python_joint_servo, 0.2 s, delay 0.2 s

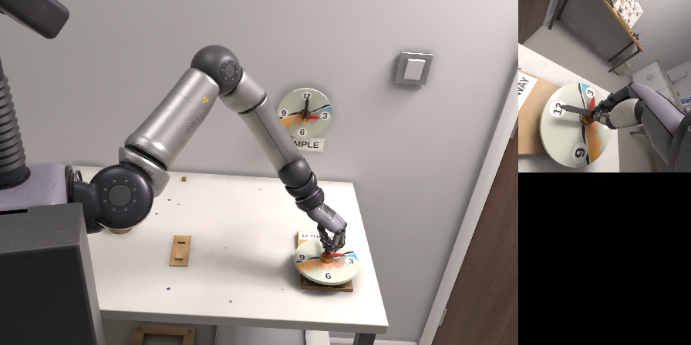R joints 140 35 -57 104 -54 -22 122, 168 -594 85, -1 -2 -100, -67 -74 2, 0, tips 12 33 104, 18 44 106, 4 45 105, -9 34 55. Torso joints 785. Base. Camera -627 -185 830, 81 -23 -54, -24 -97 6
arm.servo_j([2.444, 0.611, -1.002, 1.822, -0.949, -0.389, 2.129])
arm.gripper.move(0.000)
arm.move_thumb(0.012, 0.033, 0.104)
arm.move_index(0.018, 0.044, 0.106)
arm.move_middle(0.004, 0.045, 0.105)
arm.move_ring(-0.009, 0.034, 0.055)
torso.move(0.785)
base.move(0.000, 0.000, 0.000)

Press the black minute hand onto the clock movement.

arm.servo_j([2.472, 0.614, -1.008, 1.828, -0.938, -0.403, 2.102])
arm.gripper.move(0.005)
arm.move_thumb(0.013, 0.028, 0.104)
arm.move_index(0.017, 0.047, 0.105)
arm.move_middle(0.003, 0.047, 0.104)
arm.move_ring(-0.009, 0.034, 0.054)
torso.move(0.784)
